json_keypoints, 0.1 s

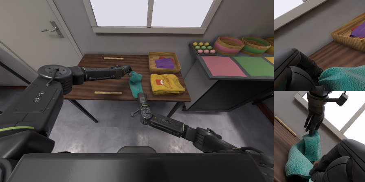R 495 -16 806, 64 8 -77, 76 9 64, 0, tips 12 37 104, 19 41 105, 4 36 103, -11 39 102, -23 40 92. L 690 54 861, 28 -29 -92, -94 12 -32, 7, tips 14 -29 104, 18 -50 107, 3 -47 105, -11 -41 103, -23 -42 92. Base. Head 0 54. Camera 127 0 1383, 59 0 -81, 0 -100 0
{"right": {"points": [419.2, -25.7, 898.6, 487.8, -17.4, 800.0, 503.1, -15.6, 812.8], "thumb": [12.2, 37.4, 103.8], "index": [18.8, 40.8, 105.1], "middle": [3.8, 35.7, 103.3], "ring": [-10.7, 38.6, 102.4], "little": [-23.4, 40.1, 92.1]}, "left": {"points": [656.9, 88.6, 970.8, 677.5, 55.4, 856.5, 703.1, 52.1, 865.3], "thumb": [13.5, -29.1, 104.3], "index": [18.1, -50.4, 106.6], "middle": [3.5, -47.5, 105.0], "ring": [-10.6, -40.7, 102.6], "little": [-22.8, -42.5, 91.9]}, "base": [0.0, 0.0, 0.000], "head": [0.002, 0.941]}

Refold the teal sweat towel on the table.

{"right": {"points": [421.2, -39.7, 900.0, 489.7, -31.2, 801.4, 505.0, -29.4, 814.2], "thumb": [15.0, 56.6, 94.6], "index": [15.4, 27.5, 98.3], "middle": [4.0, 34.6, 102.1], "ring": [-10.7, 38.8, 102.4]}, "left": {"points": [656.9, 88.5, 970.8, 681.0, 55.0, 857.7, 699.7, 52.6, 864.2], "thumb": [15.0, -50.5, 95.5], "index": [17.1, -34.3, 100.1], "middle": [3.9, -42.1, 102.5], "little": [-22.8, -42.4, 91.9]}, "head": [0.004, 0.940]}
